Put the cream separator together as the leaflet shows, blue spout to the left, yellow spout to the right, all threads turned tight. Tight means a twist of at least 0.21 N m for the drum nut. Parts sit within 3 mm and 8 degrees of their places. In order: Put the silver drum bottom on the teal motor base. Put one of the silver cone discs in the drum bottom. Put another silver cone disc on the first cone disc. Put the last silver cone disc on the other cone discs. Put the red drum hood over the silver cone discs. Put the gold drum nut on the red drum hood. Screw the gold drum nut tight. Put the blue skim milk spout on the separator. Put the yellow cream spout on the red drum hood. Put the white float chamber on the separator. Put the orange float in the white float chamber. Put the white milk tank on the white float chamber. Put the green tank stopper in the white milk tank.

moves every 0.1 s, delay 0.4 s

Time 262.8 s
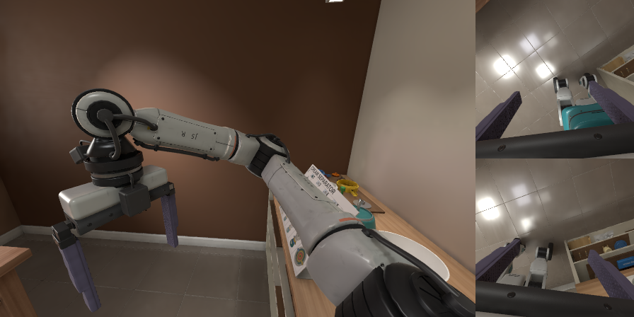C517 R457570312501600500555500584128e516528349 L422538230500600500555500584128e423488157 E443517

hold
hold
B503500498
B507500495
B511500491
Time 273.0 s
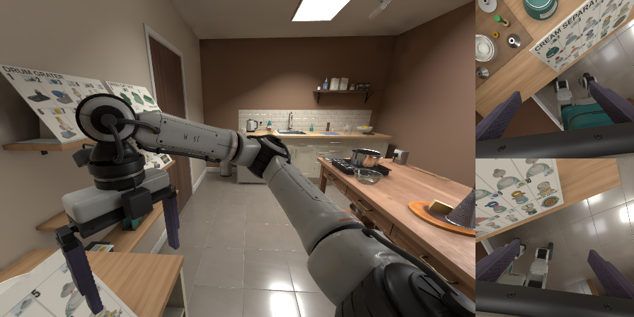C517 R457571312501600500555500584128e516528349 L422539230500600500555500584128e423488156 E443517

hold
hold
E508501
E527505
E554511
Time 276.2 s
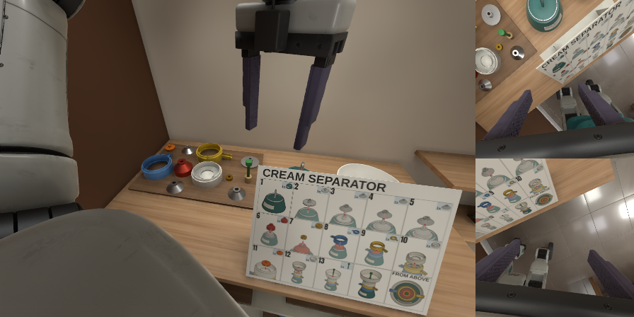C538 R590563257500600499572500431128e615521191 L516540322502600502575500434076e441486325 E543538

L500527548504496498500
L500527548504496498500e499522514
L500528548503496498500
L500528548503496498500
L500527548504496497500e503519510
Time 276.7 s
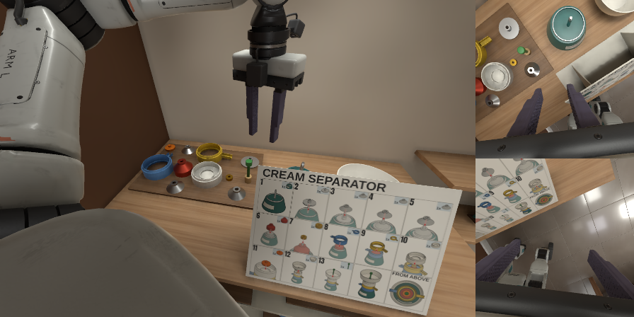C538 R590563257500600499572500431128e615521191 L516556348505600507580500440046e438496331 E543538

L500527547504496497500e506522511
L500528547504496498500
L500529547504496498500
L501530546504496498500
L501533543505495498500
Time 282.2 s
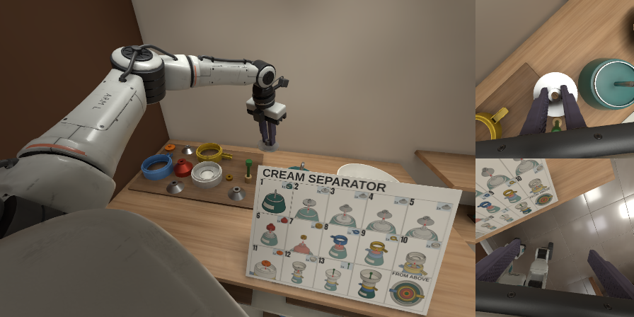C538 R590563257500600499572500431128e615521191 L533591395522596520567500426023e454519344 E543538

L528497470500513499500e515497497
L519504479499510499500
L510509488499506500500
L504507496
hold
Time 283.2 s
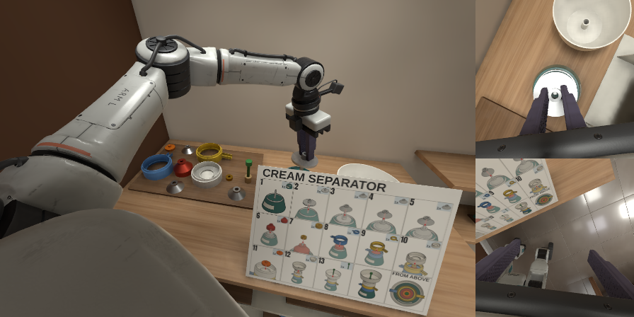C538 R590563257500600499572500431128e615521191 L558587369527596511538500407023e467516341 E543538

L501514502501500499500
L500519501
L499522500
L500523500
L500523500
L500522500
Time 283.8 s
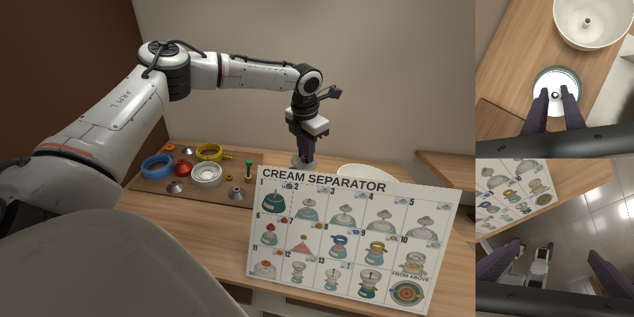C538 R590563257500600499572500431128e615521191 L558593369528595512538500407023e467519342 E543538

L500520500e504507501
L500516500e504503500
L500511500500500500519
L500507500
hold
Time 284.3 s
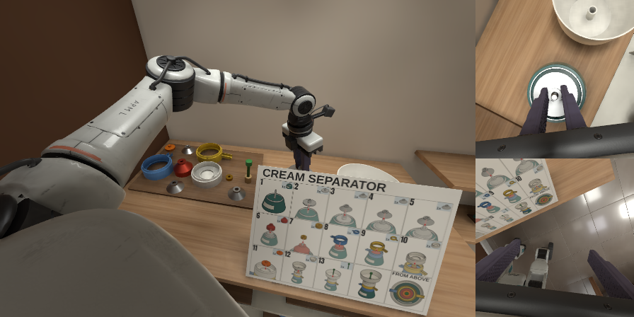C538 R590563257500600499572500431128e615521191 L558605369528595512538500407023e468524343 E543538

hold
hold
hold
hold
hold
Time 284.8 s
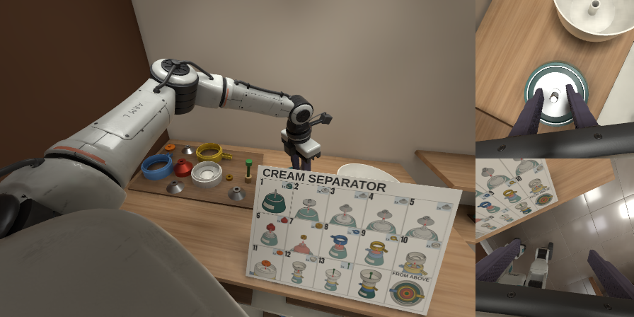C538 R590563257500600499572500431128e615521191 L558608369528595512538500407042e469525343 E543538

L500492500
L500481500
L500469500
L499463500
L497462500500499501500
L491467500500497502508e494482496
L476478499499493502500e482484498
L460489499498491503500e469489500
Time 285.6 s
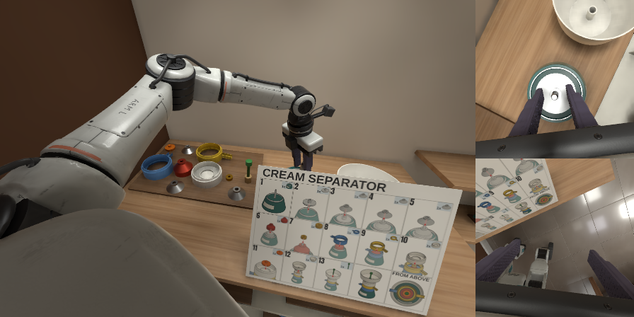C538 R590563257500600499572500431128e615521191 L558601369528595512538500407042e468522343 E543538

L450499498497490504500
L447505498497489504500
L447510498498489504500
L448513498497490504500
L449517497497490504500e463507496
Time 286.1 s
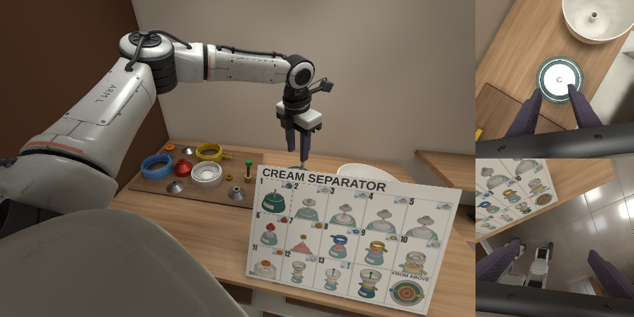C538 R590563257499600499572500431128e615521191 L548586369524596513546501411050e459514342 E543538

L451522497497490504500e465514496
L456529497497490504500e469521497
L462536498496489504500
L473540499496490503500
L483540499497491502500e494518501
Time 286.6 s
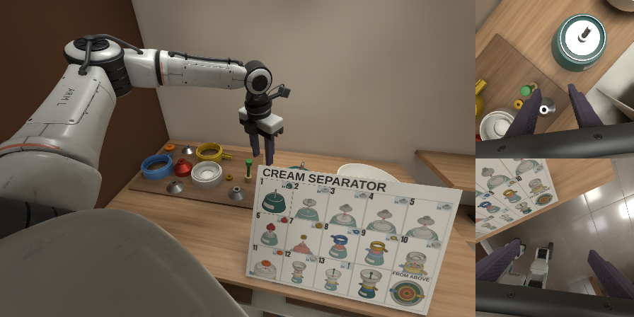C538 R590563257499600499572500431128e615521191 L516593368514598512565500424050e432519341 E543538

L491532499498494502500e499514502
L496521500499496502500e502507502
L499510500
L500503500
hold
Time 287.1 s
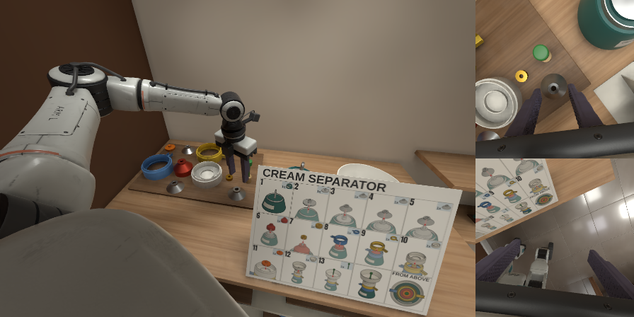C538 R590563257500600499572500431128e615521191 L500613367507599508578500437050e425529341 E543538

L500500500
L500501500
L500505500
L500510500
L500514500500500499500
L500516500
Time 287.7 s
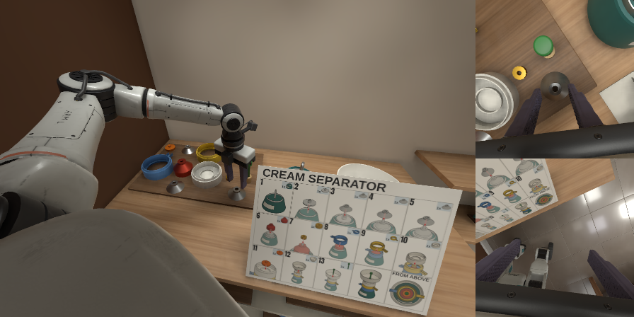C538 R590563257500600499572500431128e615521191 L500617367506600508579500439050e427529341 E543538

L500513501
L501509500500500500466
L500504500
L500502500
hold
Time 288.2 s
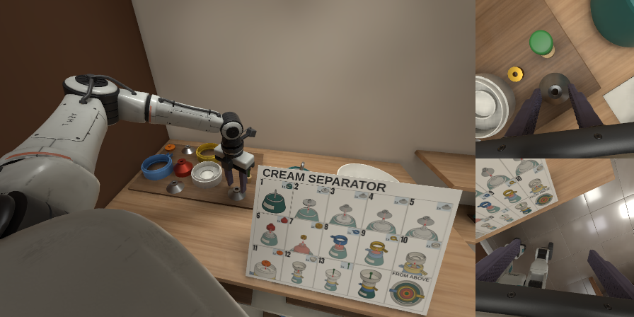C538 R590563257500600499572500431128e615521191 L500624367507599508579500439050e427531341 E543538

hold
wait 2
L500491500
L500480500
L502466499
L505455498
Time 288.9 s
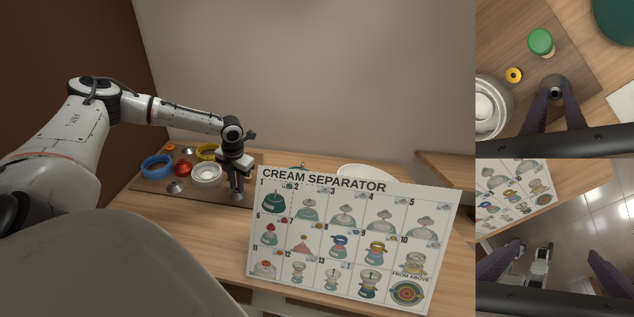C538 R590563257500600499572500431128e615521191 L500625367507599508579500439025e428532342 E543538

L510450495e504483499
L517452492e512480501
L526459488e521480503
L535467484
L543476483
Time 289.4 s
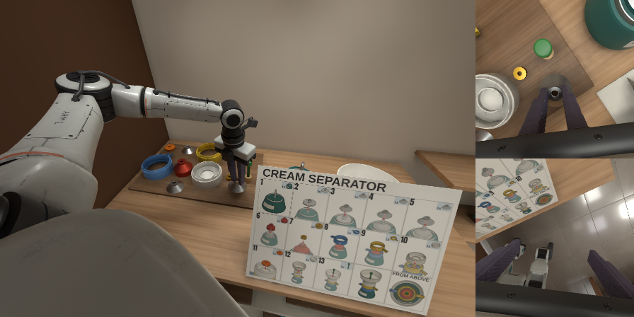C538 R590563257500600499572500431128e615521191 L501611366507599508579499439025e426529341 E543538

L548484485
L551488493
L552488502e550488498
L550488512
L547488520
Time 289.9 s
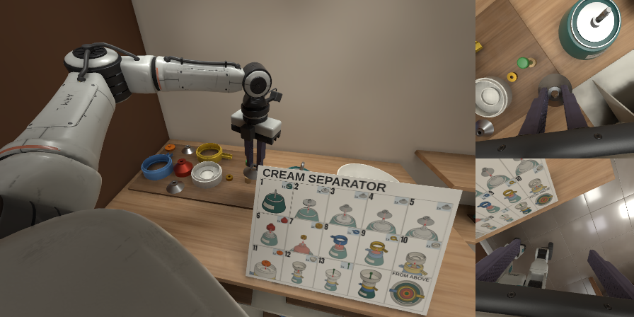C538 R590563257500600499572500431128e615521191 L517591359506600508579500439025e439519342 E543538

L544492523
L539497523
L527504518
L514509511
L505507506
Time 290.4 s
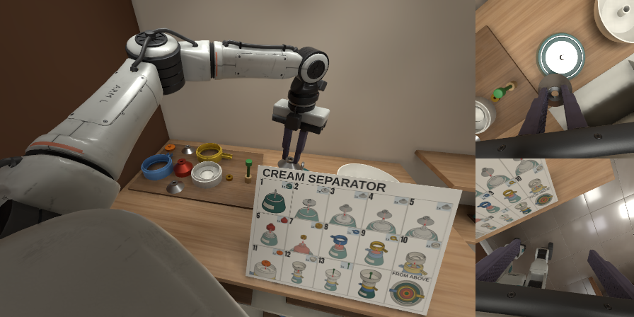C538 R590563257500600499572500431128e615521191 L544584362506600507579500439025e467515341 E543538

hold
hold
hold
hold
hold
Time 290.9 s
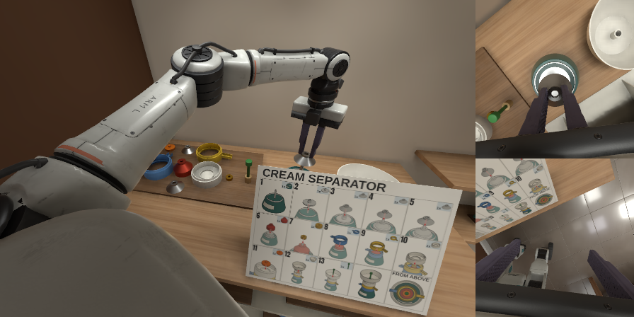C538 R590563257500600499572500431128e615521191 L557586369506600508579500439025e483519337 E543538

hold
L499500500
hold
L500500500
hold
L500501500
L500508500
L500516500
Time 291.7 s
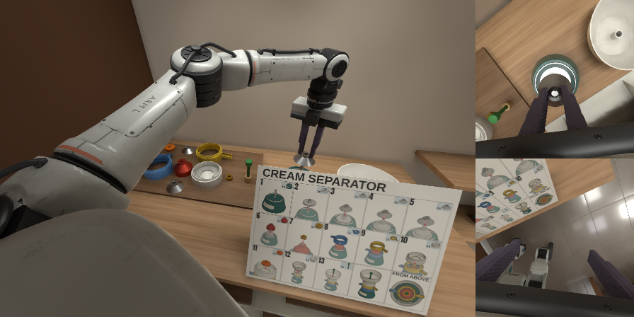C538 R590563257500600499572500431128e615521191 L557586369507599508579500439025e482519337 E543538

L500522500e501507502
L500525500e501507502
L500526500
L500524500
L500519500
L500514500500500500521
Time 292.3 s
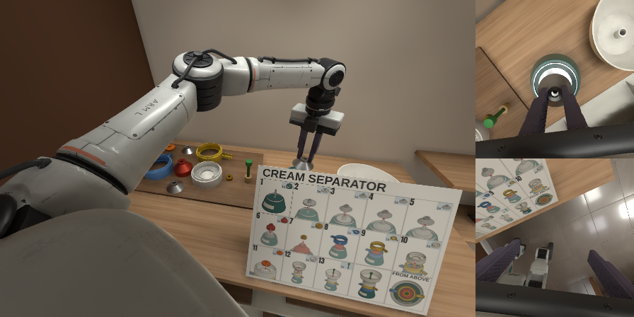C538 R590563257500600499572500431128e615521191 L557592369506599508579500439025e482521338 E543538

L500508500
L500503500
hold
hold
hold
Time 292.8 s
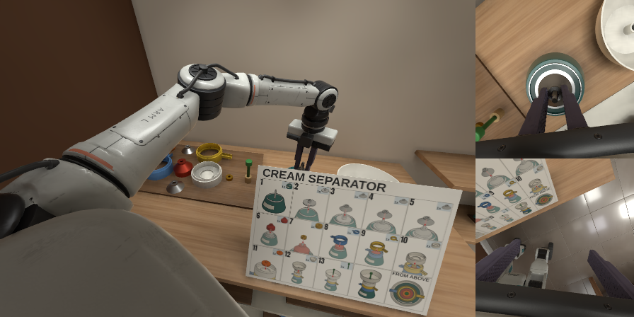C538 R590563257500600499572500431128e615521191 L557604369506599508579500439025e483527339 E543538

L500500500
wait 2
L500491500
L500480500
L500469500
L498463501500502501504e500483496
L488468506499508502500e495484498
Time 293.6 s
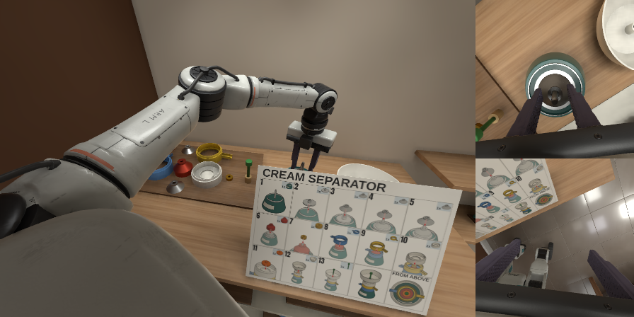C538 R590563257500600499572500431128e615521191 L557605369506600508579500439046e483527339 E543538

L476478512497514503500
L464490519495522505500
L455500523495528506500
L449508526495528507500
L446511528496526507500e482506507
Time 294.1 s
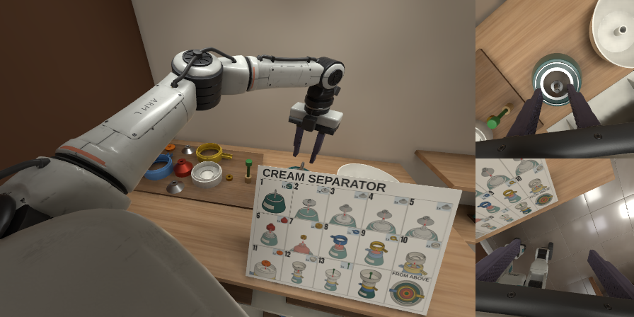C538 R590563257500600499572500431128e615521191 L555589370506600507575500434046e481520338 E543538

L445512530498525507500e482506507
L445512530499524507500e482506506
L446513530499524508500e483506503
L446512531500524508500e483507504
L446512531500525507500e480505503
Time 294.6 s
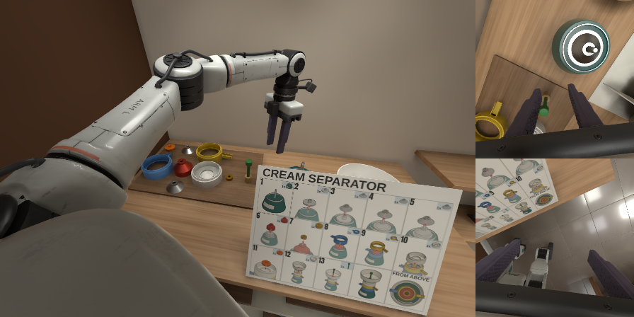C538 R590563257500600499572500431128e615521191 L530589383496600498537499407050e471523342 E543538

L446512531501525507500
L446512532502524507500
L447512532502524507500
L447512532503524507500
L447512533504524506500e471503499
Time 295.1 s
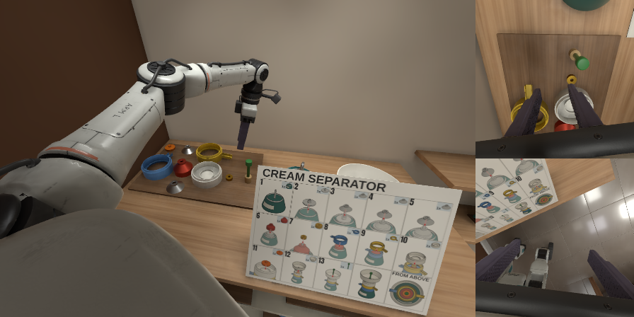C538 R590563257500600499572500431128e615521191 L500596400482598501491500400050e461526345 E543538

L447512533504524506500
L448511533505524506500
L449512533506525505500
L450512533506525504500
L456514529506524504500
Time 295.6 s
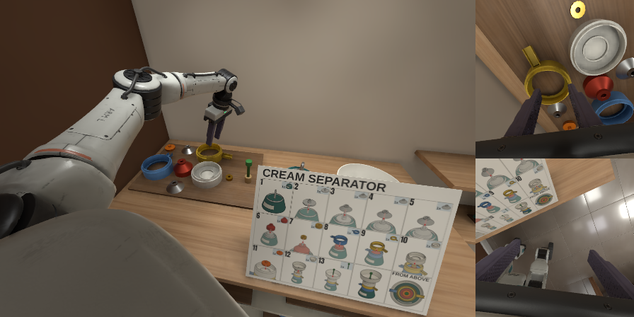C538 R590563257500600499572500431128e615521191 L470603418474595516448500415050e447530345 E543538

L465516525506522504500
L478516517505516502500e487506497
L489514509503509501500
L496508503
L499503501501501500500
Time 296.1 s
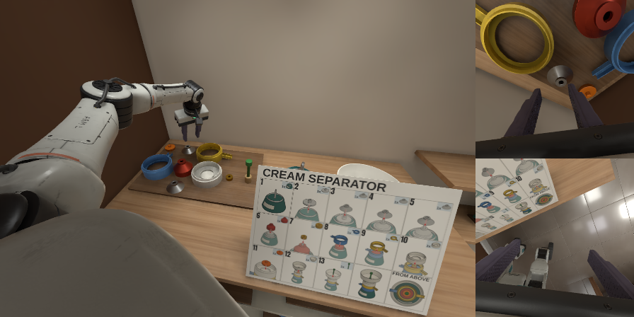C538 R590563257500600499572500431128e615521191 L443610436477590537415500447050e431535343 E543538

hold
hold
hold
hold
L501500500
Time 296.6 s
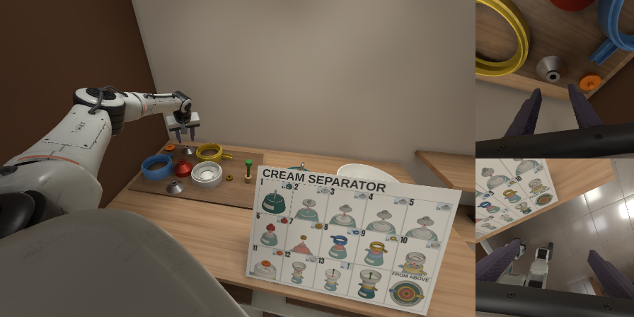C538 R590564257500600499572500431128e615521191 L436616441482588545407500462050e427537342 E543538

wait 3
L500506500
L500511500
L500514500499500500500
L500515500
L500513500
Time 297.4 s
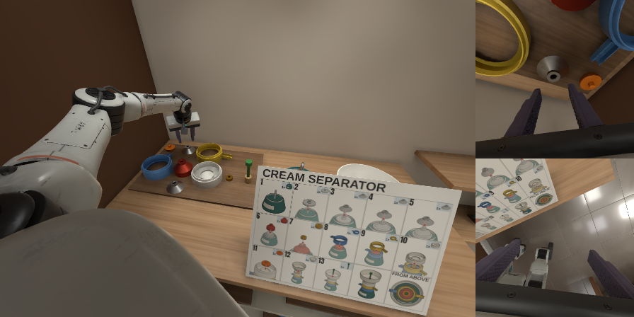C538 R590564257500600499572500431128e615521191 L437616441482588545407500462050e427537342 E543538

L500509500500500500466
L500505500
hold
hold
L500500500
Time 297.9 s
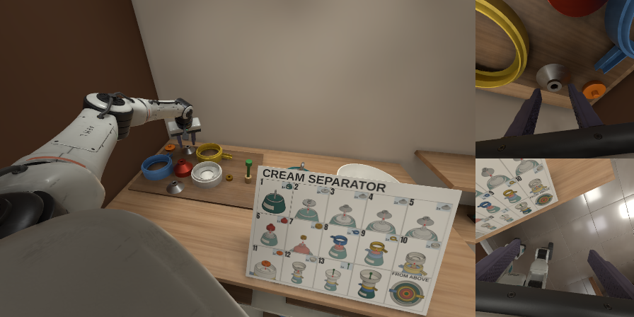C538 R590564257500600499572500431128e615521191 L437623441482588544407500462050e429541342 E543538

hold
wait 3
L500491500
L502480499500501500500
L510467494500503500500
L519460489500504500500
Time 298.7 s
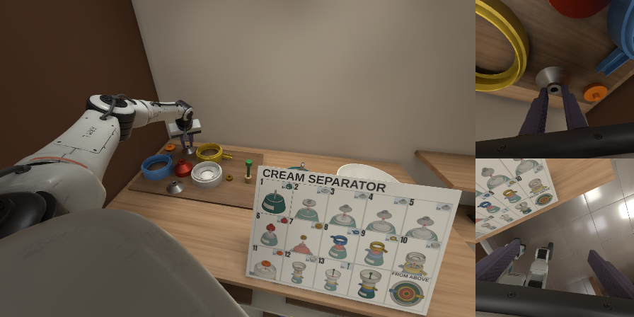C538 R590564257500600499572500431128e615521191 L437625441482588544407500462025e430541343 E543538

L529462483500505500500
L538469478500506500500e488487494
L544476475500507500500e494489497
L547481474499507500500e500491499
L547486473499506500500e505491501
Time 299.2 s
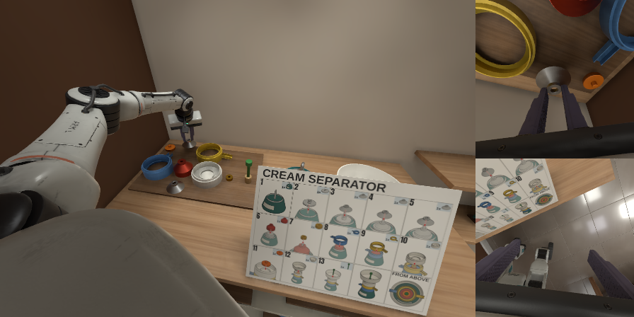C538 R590564257500600499572500431128e615521191 L443609438484588545406500466025e422534340 E543538

L548488473500505500500
L548490472500505500500
L548490472499506499500
L548491472499506500500
L548491472500505500500
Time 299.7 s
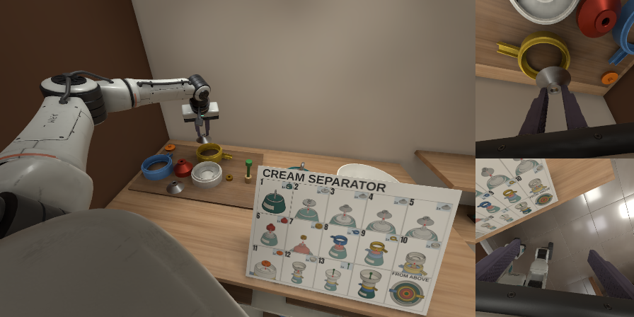C538 R590563257500600499572500431128e615521191 L464598425489588547403500477025e421530339 E543538

L548491473500505500500e523488505
L548490473499505500500e527487505
L548490472499505500500e528488504
L548491472500505499500e530489503
L548490472500505499500
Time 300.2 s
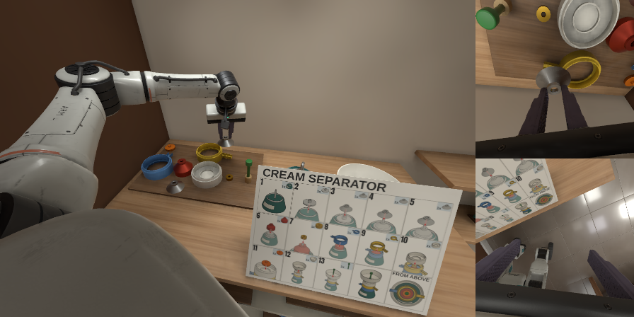C538 R590563257500600499572500431128e615521191 L491593409494588548401500487025e429526341 E543538

L548490472500505500500
L547491472500505500500
L547491473500506500500
L548490473500506499500e538491495
L548491472500505500500e539491492
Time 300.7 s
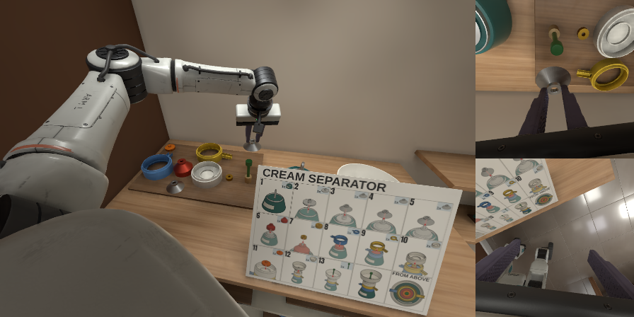C538 R590563257500600499572500431128e615521191 L517587394499588548400500497025e446519343 E543538

L546493474500505500500e538495491
L541499476500506500500e533499491
L529505483500505499500
L516510491500503499500
L506507497
